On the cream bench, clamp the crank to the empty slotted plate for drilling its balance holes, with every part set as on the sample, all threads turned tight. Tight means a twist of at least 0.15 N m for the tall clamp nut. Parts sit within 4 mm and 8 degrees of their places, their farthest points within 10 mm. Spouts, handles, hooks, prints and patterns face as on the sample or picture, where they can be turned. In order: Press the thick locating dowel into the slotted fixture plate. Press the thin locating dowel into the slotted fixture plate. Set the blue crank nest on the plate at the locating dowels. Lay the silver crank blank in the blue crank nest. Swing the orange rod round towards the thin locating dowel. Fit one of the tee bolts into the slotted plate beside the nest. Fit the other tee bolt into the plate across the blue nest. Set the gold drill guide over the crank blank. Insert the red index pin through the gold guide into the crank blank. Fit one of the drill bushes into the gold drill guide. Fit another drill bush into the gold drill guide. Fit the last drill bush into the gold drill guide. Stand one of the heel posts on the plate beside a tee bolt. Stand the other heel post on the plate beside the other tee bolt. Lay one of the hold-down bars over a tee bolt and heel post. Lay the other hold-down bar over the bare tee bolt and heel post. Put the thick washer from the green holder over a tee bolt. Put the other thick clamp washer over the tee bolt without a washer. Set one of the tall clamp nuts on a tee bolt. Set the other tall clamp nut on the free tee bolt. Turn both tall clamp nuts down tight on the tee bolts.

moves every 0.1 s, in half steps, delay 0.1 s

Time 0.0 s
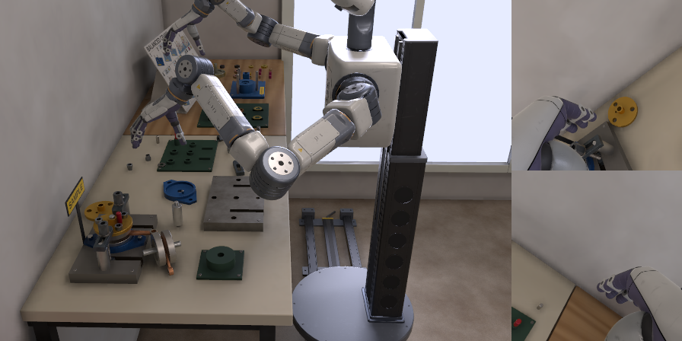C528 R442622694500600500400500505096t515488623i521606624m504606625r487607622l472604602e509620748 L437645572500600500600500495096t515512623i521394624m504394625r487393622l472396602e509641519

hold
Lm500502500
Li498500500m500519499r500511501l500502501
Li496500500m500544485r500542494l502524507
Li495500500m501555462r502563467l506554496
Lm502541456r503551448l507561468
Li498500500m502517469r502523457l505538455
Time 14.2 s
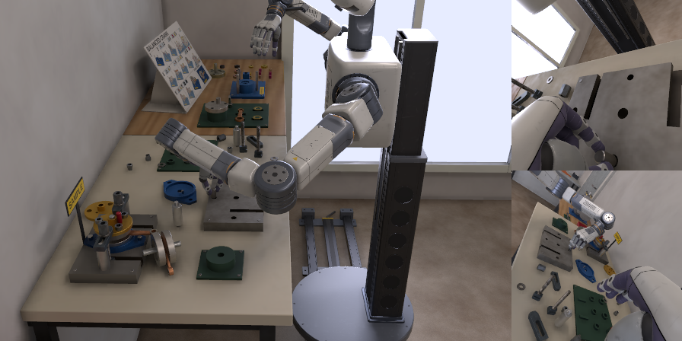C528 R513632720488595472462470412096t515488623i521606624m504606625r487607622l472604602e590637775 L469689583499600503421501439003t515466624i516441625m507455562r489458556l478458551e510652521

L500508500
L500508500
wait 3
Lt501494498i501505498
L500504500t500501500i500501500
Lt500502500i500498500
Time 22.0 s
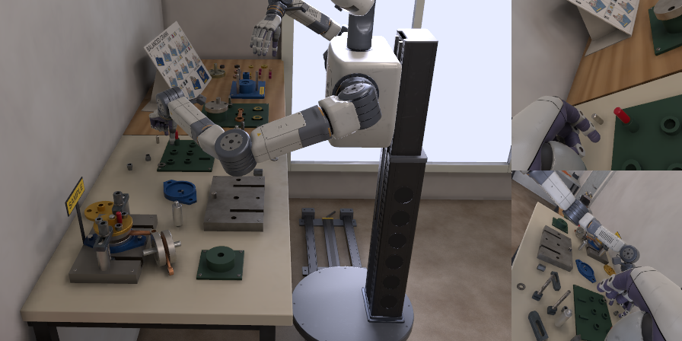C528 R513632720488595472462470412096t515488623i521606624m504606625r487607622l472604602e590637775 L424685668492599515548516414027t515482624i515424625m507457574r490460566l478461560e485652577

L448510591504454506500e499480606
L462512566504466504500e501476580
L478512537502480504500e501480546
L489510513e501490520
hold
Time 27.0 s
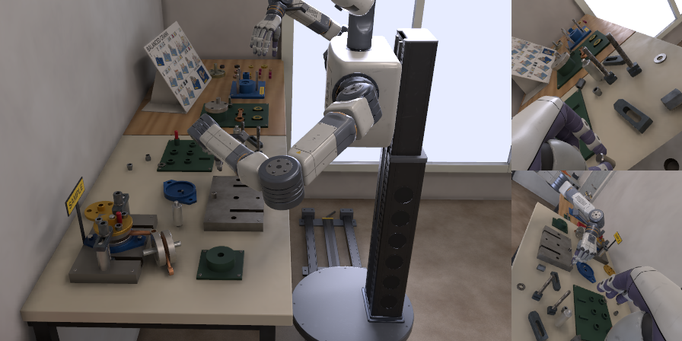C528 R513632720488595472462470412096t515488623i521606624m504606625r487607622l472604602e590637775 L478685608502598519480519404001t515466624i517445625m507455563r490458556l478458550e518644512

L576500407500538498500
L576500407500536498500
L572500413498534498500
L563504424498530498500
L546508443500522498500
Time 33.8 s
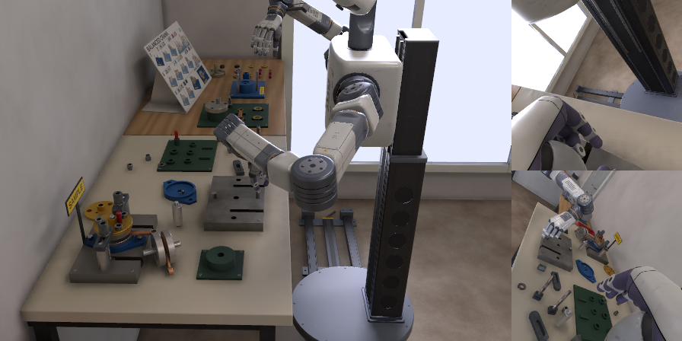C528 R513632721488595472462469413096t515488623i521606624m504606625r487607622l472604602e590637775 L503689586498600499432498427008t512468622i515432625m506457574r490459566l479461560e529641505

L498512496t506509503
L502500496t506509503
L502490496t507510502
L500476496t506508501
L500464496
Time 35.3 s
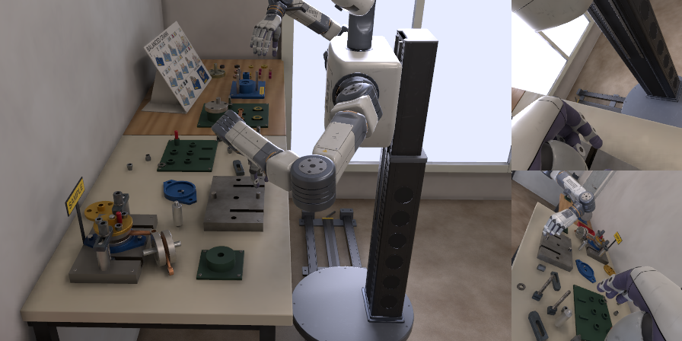C528 R513632720488595472462470412096t515488623i521606624m504606625r487607622l472604602e590637775 L503684585500600500432500427014t515474625i515432625m506457574r490459566l479461560e530639504

L504520496
L502520498
L498518502
L496522504
L496528504
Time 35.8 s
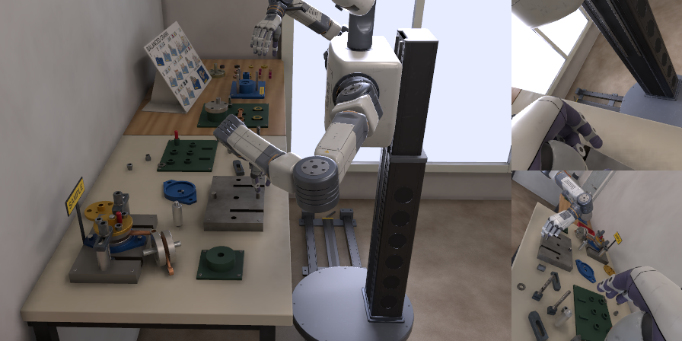C528 R513632720488595472462470412096t515488623i521606624m504606625r487607622l472604602e590637775 L504687585499600499432499427014t516473624i515432625m506457574r490459566l479461560e530640504

L496534504502500498500
L498538504t498502501
L498540502
L498540502t496502502
Lt495503502
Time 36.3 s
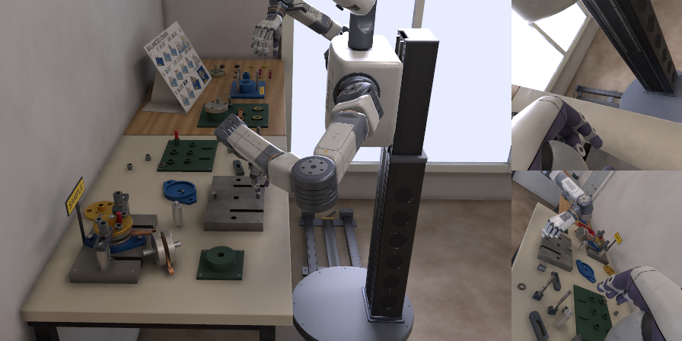C528 R514632720488595472463469412096t515488623i521606624m504606625r487607622l472604602e590637775 L503688586498600498432497427013t518472623i515432625m506457574r490459566l479461560e529640504

Lt494503502
Lt493503502
Lt492503502
L498540500t492504502
L498536500t491504502
L498528500t491504502
L496514500t490504502
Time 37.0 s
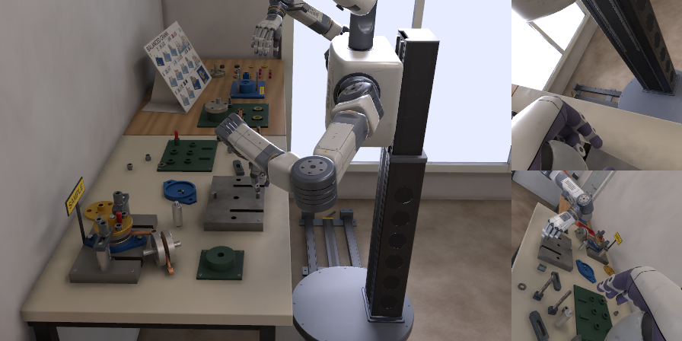C528 R514632720488595472462469412096t515488623i521606624m504606625r487607622l472604602e590637775 L504687586498600497432496427013t517473624i515432625m506457574r490459566l479461560e529640505

L496496500
L496484500
L498476500t499501500
L500480500t505498499e500486498
L502490500t506497499
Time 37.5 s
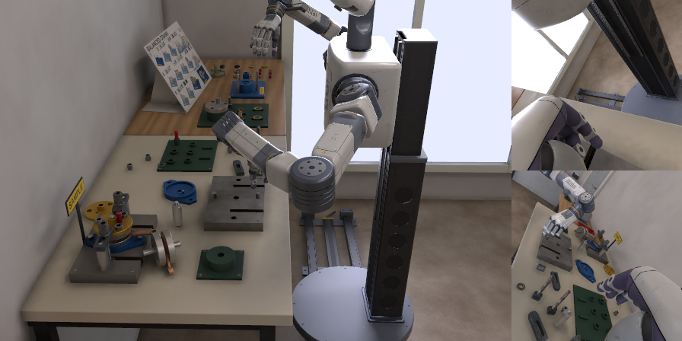C528 R513632720488595472462470412096t515488623i521606624m504606625r487607622l472604602e590637775 L503684586500600500432500427016t510475626i515432625m506457574r490459566l479461560e529639504

Lt505498499
hold
hold
L500498500
L500496500
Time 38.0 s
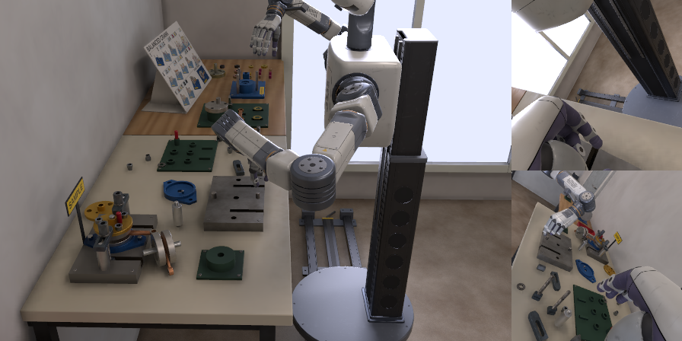C528 R513632720488595472462470412096t515488623i521606624m504606625r487607622l472604602e590637775 L503683586500600500432500427014t515473625i515432625m506457574r490459566l479461560e529638504

L500496500
L500496500
hold
hold
hold
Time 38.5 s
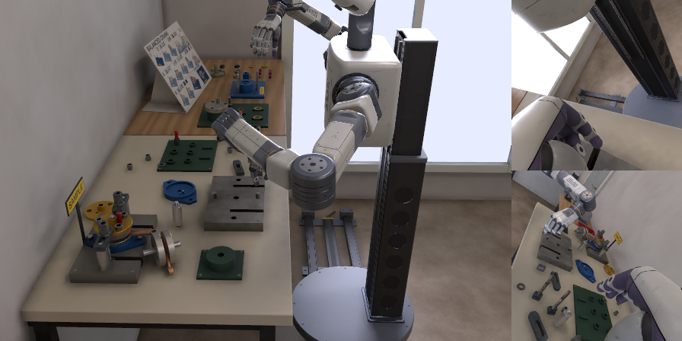C528 R513632720488595472462470412096t515488623i521606624m504606625r487607622l472604602e590637775 L503682586500600500432500427014t515473625i515432625m506457574r490459566l479461560e529638504

Lt500502500i499497500m500500501
Lt500516502i499480500m499498509r500501505l500500501
Lt499538498i500463495m498474534r498491529l501500515
Lt499551488i503449485m497435539r496456547l497479541
Lt500546481i503461484m499421522r496420534l492437538
Lt500528483i503479489m500442501r498425511l489417507
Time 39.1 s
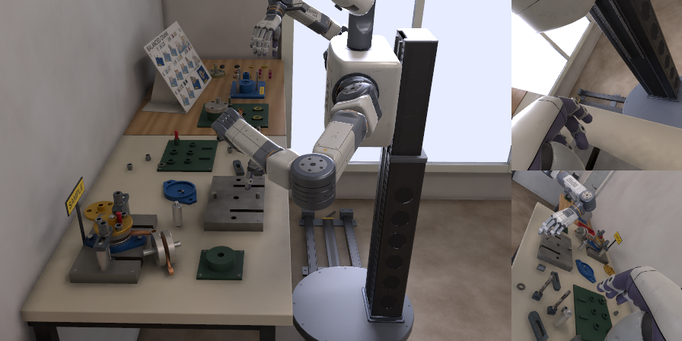C528 R513632720488595472462470412096t515488623i521606624m504606625r487607622l472604602e590637775 L503682586500600500432500427096t514524616i517381614m503399617r485419615l475440602e529638504

Lt501512490i504489493m501474493r502457494l493437484
Lm500490495r502483492l499472481
Lr501491494l501492492
L492500503t500496504i501505504m500502503r501499501l502501502
L476502506500502500500
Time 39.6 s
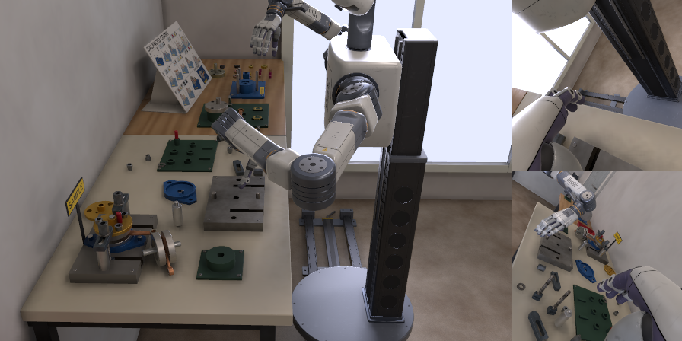C528 R513632720488595472462470412096t515488623i521606624m504606625r487607622l472604602e590637775 L503682586500600500432500427096t515535607i521371608m504371609r487371606l470376585e529638504

L449504513500504500500t500496504m500504504
L419508519500506500500t500493504i500504502m500502500
L398510523500510500500t500499501i500500501m500501500
L386510526500510500500t500495503i500503502m500502501e418514565
L384510526498510500500t500487507i500508504m500505503e417508573
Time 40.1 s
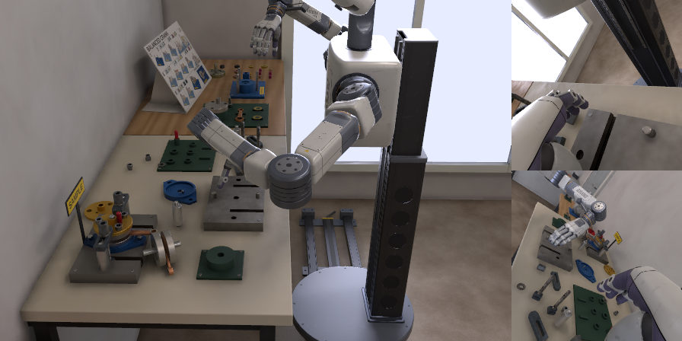C528 R513632720488595472462470412096t515488623i521606624m504606625r487607622l472604602e590637775 L482684591501600501427501431096t515529613i521377613m504376613r488375610l471379588e513643516

L386510526498510502500t500502499i500499499m500499500e423506577
L386512526500512502500e428502581
L384512526500512502500m500497499
L390514525500510502500
L404516524498508502500
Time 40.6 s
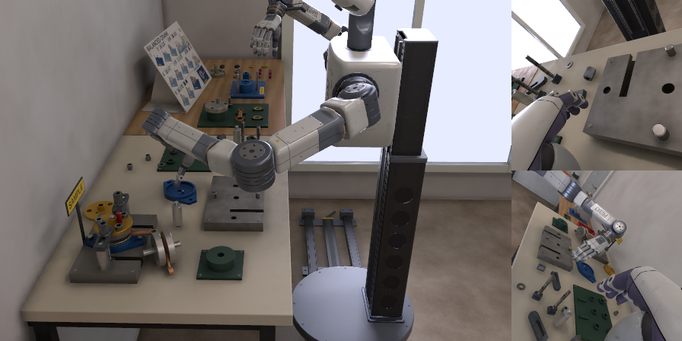C528 R513632720488595472462470412096t515488623i521606624m504606625r487607622l472604602e590637775 L453687598501600500421501438096t515531612i521376612m504375613r488375610l471379588e494643538

L433516516498506502500
L461514507
L484512501500502502500
hold
hold
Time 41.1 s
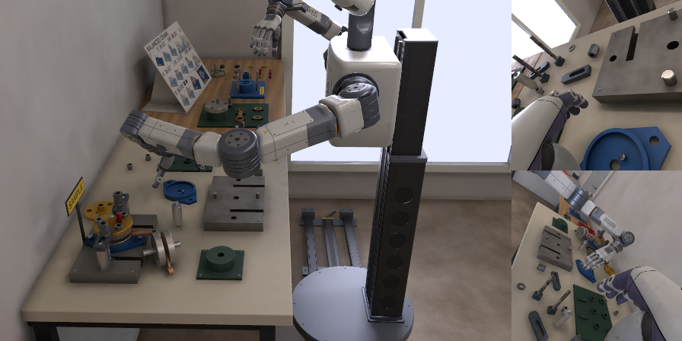C528 R513632720488595472462470412096t515488623i521606624m504606625r487607622l472604602e590637775 L443690600500600500419500441096t515531612i521376612m504375613r488375610l471379588e489643549

hold
L500510500t500496503i500505504m500505504r500506504l501503504
L500520500t500495503
L500532500i500505504m500505504r500506504l501504504
L500536500500498502500i500505504m500505504r500505503l500505505
L500530500t500499501i500505504m500505504r500504503l500505505
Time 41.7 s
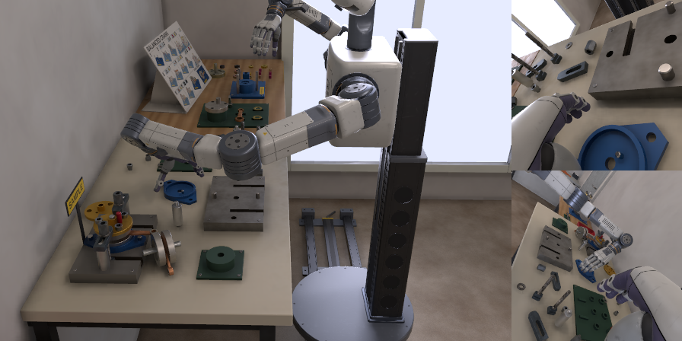C528 R513632720488595472462470412096t515488623i521606624m504606625r487607622l472604602e590637775 L443695600500600500419500441096t515526615i521381616m504381618r488381614l472384593e490646549

L500518500500500500500t500499501i500506504m500506504r499504503l500505504
Lt500497502i500507504m500506503r499504503l500505504
Lt500496502i500508504m500506503r500505503l500509506
L500500500t500495503i500507504m500506503r500505503
Lt500495503i500506503m500505503r500505503
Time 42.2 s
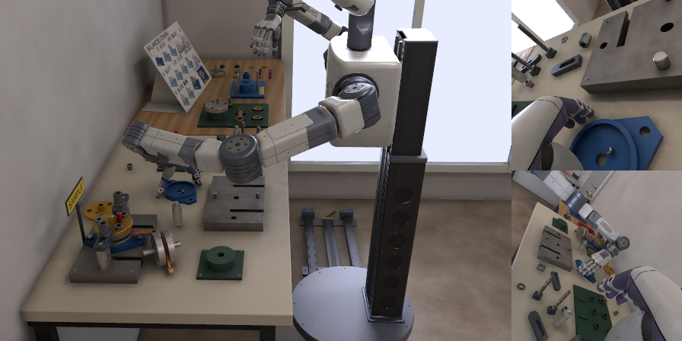C528 R513632720488595472462470412096t515488623i521606624m504606625r487607622l472604602e590637775 L443698600500600500420500441096t515522618i521391623m504390623r487388619l472395602e490647549

Li500504502m500505502r500505502l500504502
Lt500494503i500504501m500505500r500505501l500504502
Lt500494503i500503501m500505500r500505501
Li500506501m500505500r500506501l500498499
Lt500495502i500506500m500505500r500506500l500499500
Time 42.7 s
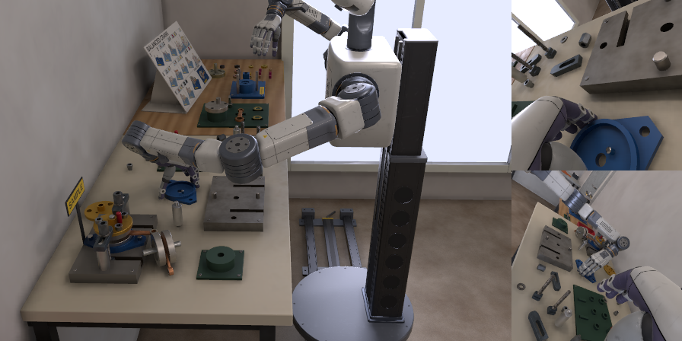C528 R513632720488595472462470412096t515488623i521606624m504606625r487607622l472604602e590637775 L443698600500600500420500441096t515514622i521398625m504398625r487396621l472402605e490647549

Lt500496502i500499500m500505500l500501501
Lt500496501i500497500m500505500r500504500
Lt500501500m500501500r500505500l500504502
Lt500490502i500508501m500503500r500505500
Lt500479504i500514502m500506500
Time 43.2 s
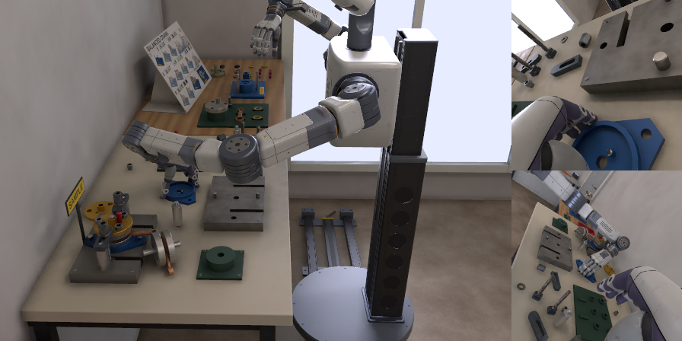C528 R513632720488595472462470412096t515488623i521606624m504606625r487607622l472604602e590637775 L443698600500600500420500441096t515512623i521398626m504402625r488404622l472403606e490647549

Lt501469504i500517501m500509500
hold
Lt500471503i499517501m500512500r500503500l501503501
Li499518501m500513500r500505500
hold
hold
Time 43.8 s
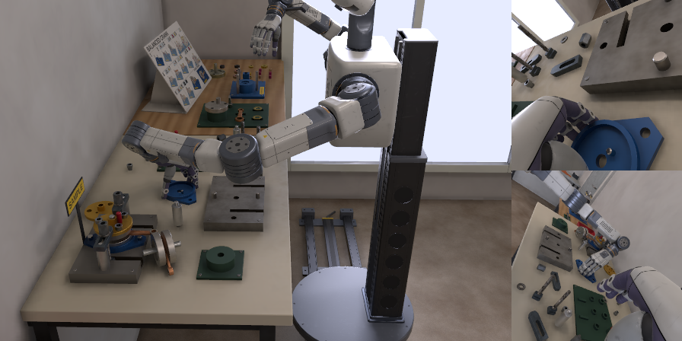C528 R513632720488595472462470412096t515488623i521606624m504606625r487607622l472604602e590637775 L443698600500600500420500441090t515507624i521403625m504403625r487408621l473408608e490647549

L500496500e498492498
L500490500e498488496
L502476498500498502500
L510460495500494500500
L525440490500484500500
L543430483500474500500
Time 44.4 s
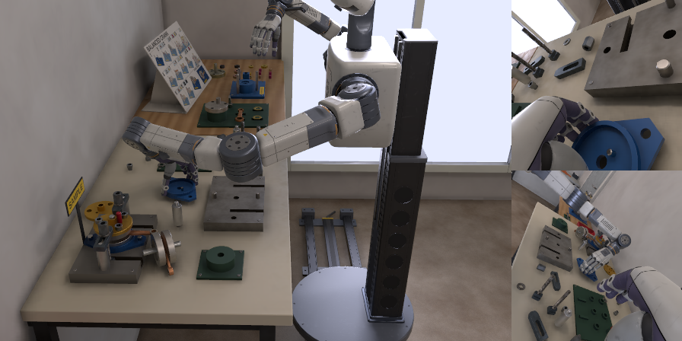C528 R513632720488595472462470412096t515488623i521606624m504606625r487607622l472604602e590637775 L444693599500600500421500438089t515508624i521404626m504403625r487408621l473408608e491644544

L562440474500464500500
L576462467502456500500e569490394
L589482462502446500500t499471503r501504500
L599494458502442500500
L603500457502440498500
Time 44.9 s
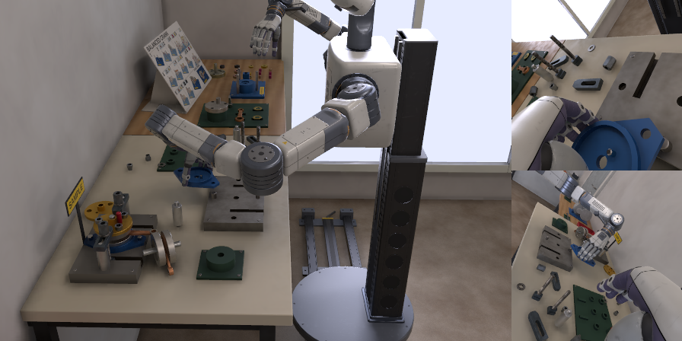C528 R513632720488595472462470412096t515488623i521606624m504606625r487607622l472604602e590637775 L462682592499600500450499413089t515508624i521404626m504403625r487408621l473408608e511642517

L601502459502440498500
L586504466502448500500
L570510473502460500500
L543512483500476500500
L521512491500488498500
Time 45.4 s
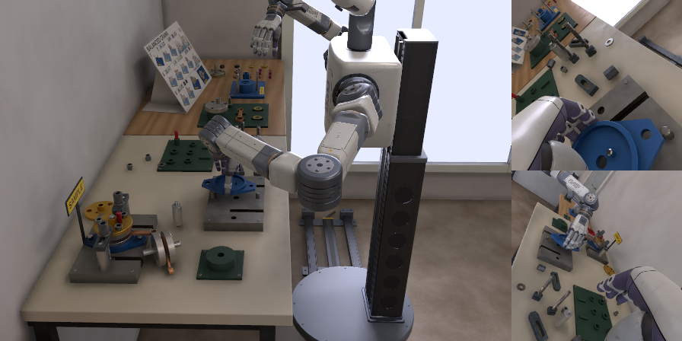C528 R513632720488595472462470412096t515488623i521606624m504606625r487607622l472604602e590637775 L484684583499600500492500400089t515508624i521404626m504403625r487408621l473408608e537636500

hold
L500502500
hold
hold
L500502500
L500506500500498498500t500472503m501511500
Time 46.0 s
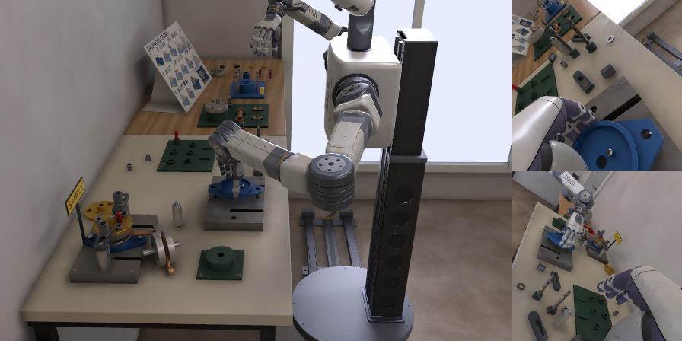C528 R513632720488595472462470412096t515488623i521606624m504606625r487607622l472604602e590637775 L486685582500600500495500400089t515508624i521404626m504403625r487408621l473408608e538636500

L500508500
L502510500500498498500
L502510500
L500510500
L500508500
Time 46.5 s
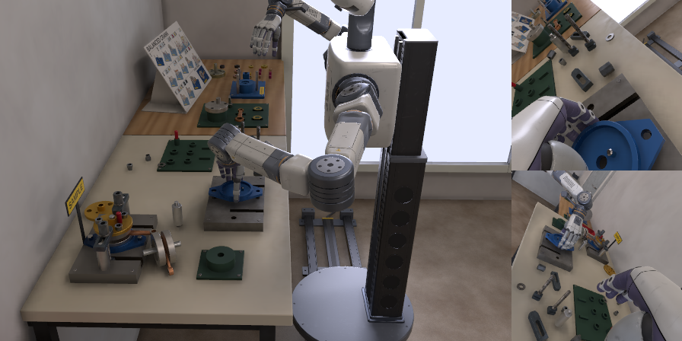C528 R513632720488595472462470412096t515488623i521606624m504606625r487607622l472604602e590637775 L486687582501600501497501400089t515508624i521404626m504403625r488408621l473408608e538637500

L500512500
L500510500
L502510500
L502510500
L502512498
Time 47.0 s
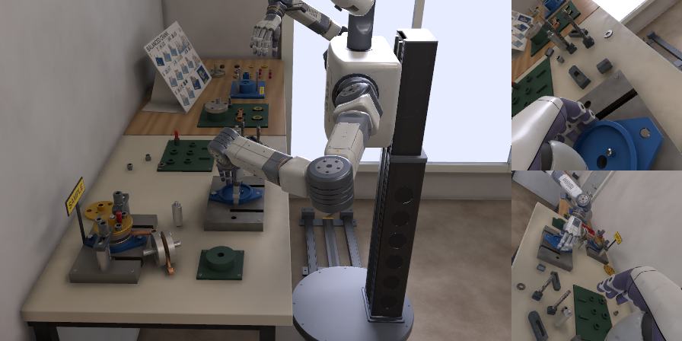C528 R513632720488595472462470412096t515488623i521606624m504606625r487607622l472604602e590637775 L486690582501600501497501400089t514508624i521404626m504403625r488408621l473408608e538637500

L500512498
hold
L500504500500500500500
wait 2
L500508500t501458502i498524501m500515499r500505501
L500512500t502452500i498527500m500517499
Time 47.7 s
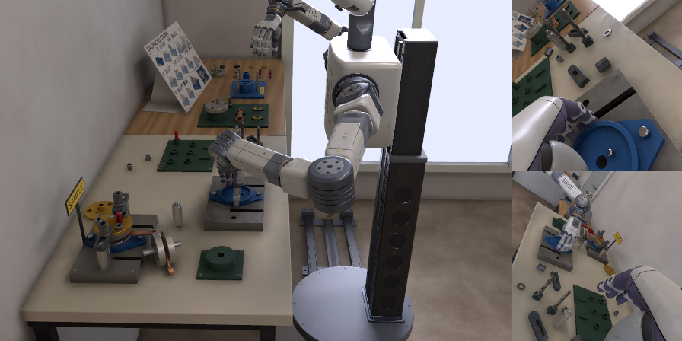C528 R513632720488595472462470412096t515488623i521606624m504606625r487607622l472604602e590637775 L486691582501600501497501400089t515508624i521404626m504403625r487408621l473408608e539638500

L500518500500500500500t502449500i498529500m500518499r501507501l500501501
L500524498r501506500
L500528498498500500500t503446498i500528499m500516499r501506500
L500532498498500500500
hold
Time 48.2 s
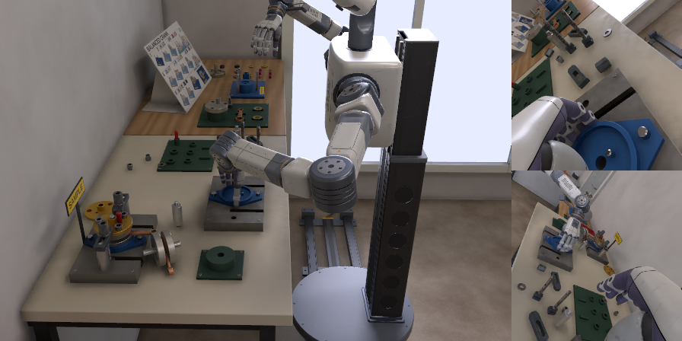C528 R513632720488595472462469412096t515488623i521606624m504606625r487607622l472604602e590637775 L486691582499600502496502400089t515508624i521405625m504404625r487409622l473410609e539638500

hold
L500520498
L500512498
L500504498
L500498498
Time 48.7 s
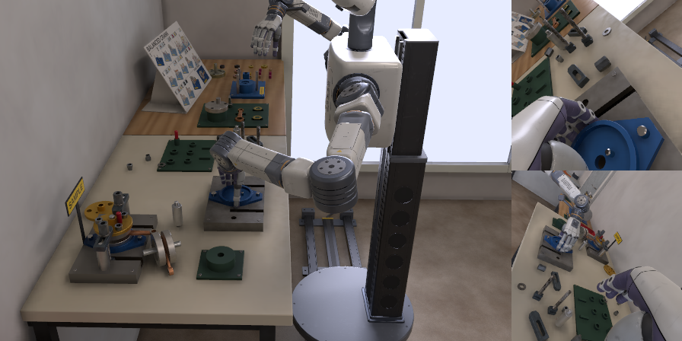C528 R513632720488595472462470412096t515488623i521606624m504606625r487607622l472604602e590637775 L486692582499600502496502400089t515508624i522404625m504404625r487409622l473410609e539638500

hold
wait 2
Lt500473503i499514501m500509500r500503500l500499500
L500500502t501500500i500500501m500501500r501500500l500500501
Lt500502499i500498500m500498500r500498500l500498499
Lt500505498i500496500m500496500r500496500l500496499
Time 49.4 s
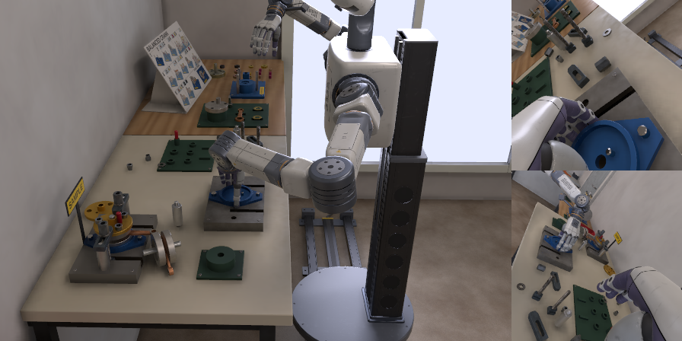C528 R513632720488595472462470412096t515488623i521606624m504606625r487607622l472604602e590637775 L486691582500600502496501400092t516509624i522403625m503402625r487408622l473410609e539638500

Lt499508496i500489498m500488499r500487500l499489495
Lt499509495i500489497r500487499l499483492
Lt499504498i499494498r501488498
L500496498t500498501m501499500
L500486500
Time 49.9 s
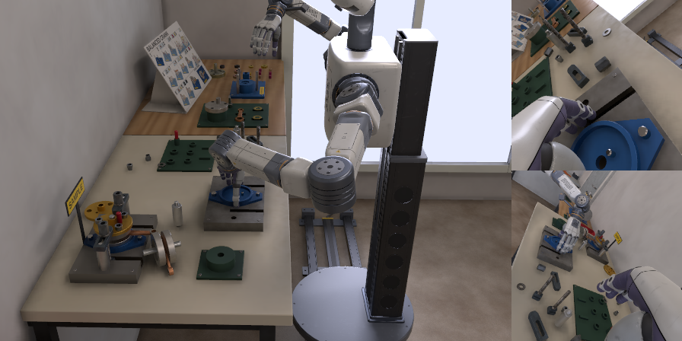C528 R513632720488595472462470412096t515488623i521606624m504606625r487607622l472604602e590637775 L486691582500600501496501400096t515518620i521391623m503391624r487392621l472394601e539638500

L500478500r500499500
L500476500e500486498
L500480500
L500488500
hold
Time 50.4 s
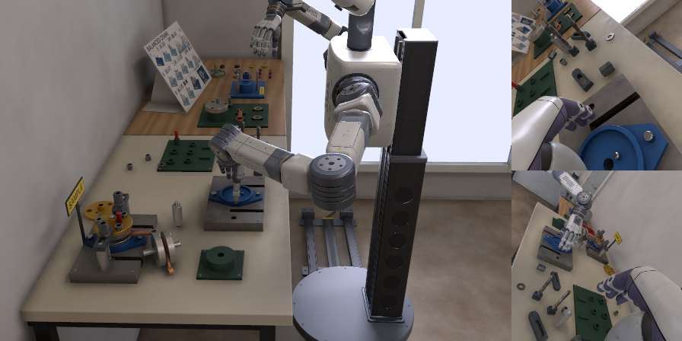C528 R513632720488595472462470412096t515488623i521606624m504606625r487607622l472604602e590637775 L486686582500600501496501400096t515514621i521391623m504391624r488390620l472394601e539635500

hold
L500500500
hold
L496496496500494500500t500491503i500512503m500512501r500513501l500510506
L491490487498488500500t500490503
L480478473496474498500m500511501r500512501l500509505
L467468456494458498500t500496501i500505500m500506500r500506500l500503502
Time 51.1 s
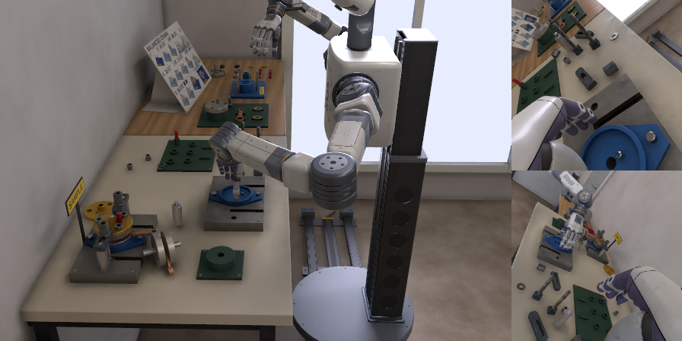C528 R513632720488595472462470412096t515488623i521606624m504606625r487607622l472604602e590637775 L485685580500600500502500400090t515506624i521402626m504402625r488402621l473404607e541634499

L458466445494448496500t500494500i500504500m500505500r500504500
L454472439494442496500i500504500
L452480437494438496500t500496500
L452488435492438493500t500496500i500503500m500502500
L452492435495438492500t500487501i500507500m500504500
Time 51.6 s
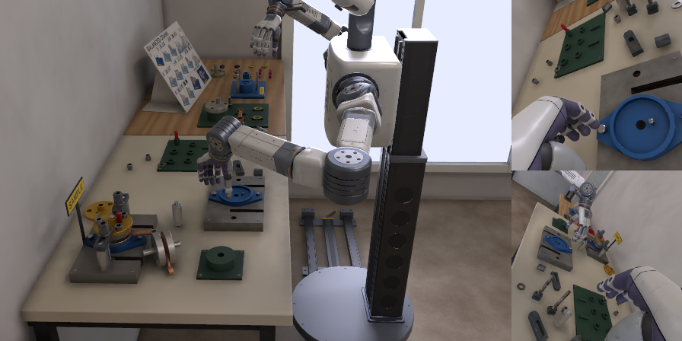C528 R513632720488595472462470412096t515488623i521606624m504606625r487607622l472604602e590637775 L474678565505600496550494413077t516499624i521408626m504408625r488407621l473408608e547630497

L450492433494438494500t500495500i500501500m500502500
L450492435494438494500t499503500i500498500m500499500
L452492437496440494500
L452494437497440492500
L450494435499438492500
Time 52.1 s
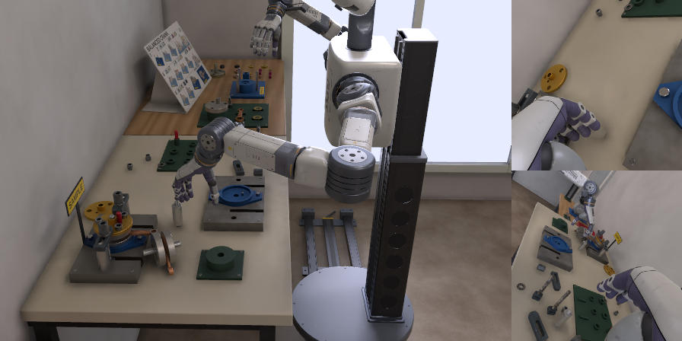C528 R513632720488595472462470412096t515488623i521606624m504606625r487607622l472604602e590637775 L461676548514599498587487452074t515497625i521408626m504409625r488407621l473408608e546630497

L450494433499438492500
L450492433501438492500
L452490433501438490500
L452490433501438492500e461496511
L456492439501444492500e467500512
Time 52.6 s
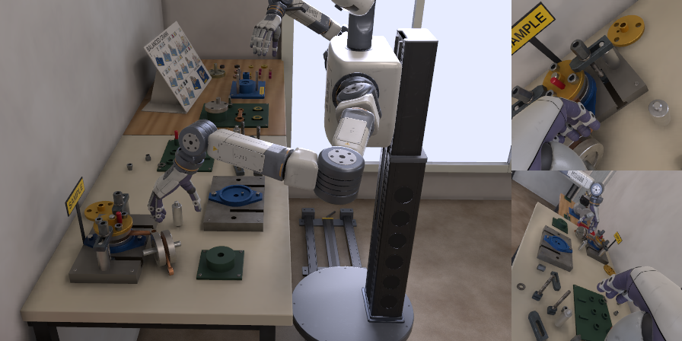C528 R513632720488595472462470412096t515488623i521606624m504606625r487607622l472604602e590637775 L449673531521597508597478505075t515498625i521408626m504408625r488407621l473408608e539631499

L461496447500452494500e469504512
L472504462502464496500e473504510
L485508479500480498500
L495508492
hold
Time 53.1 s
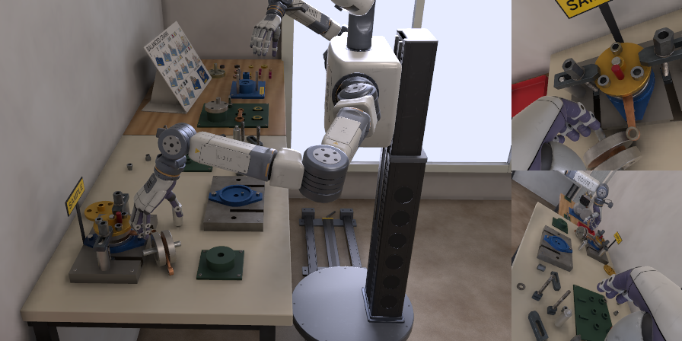C528 R513632720488595472462470412096t515488623i521606624m504606625r487607622l472604602e590637775 L442674522521596516590474536075t515498625i521408626m504408625r488407621l473408608e533632502

L500500500500500500500
L500500500
hold
L500502500t500496500i500505500m500506500r500506500l500506501
L502508500t500490500i500511500m500512500r500512500l500512501
L502516498t500490500i500511500m500512500r500512500l500512500
L500528496t500491500i500511500m500512500r500512500
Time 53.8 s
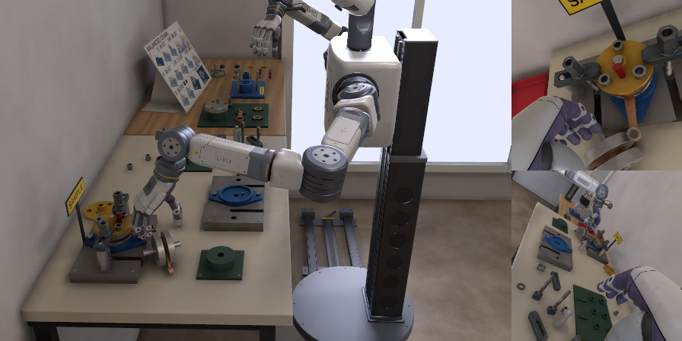C528 R513632720488595472462470412096t515488623i521606624m504606625r487607622l472604602e590637775 L442676521521596516590474536057t515490625i521418626m504419625r488417621l473420610e534632501

L500538494500498500500t500491500i500511500m500512500r500512500l499509499
L502540496t500491500i500512500m500512500r500512500l499505500
L502534498t500490500i500500499m500499500r500505500l500506500
L504524500t500496499i500502499m500501499r499500500l500505500
L504516500t501492498i500507499m500502499r500502500
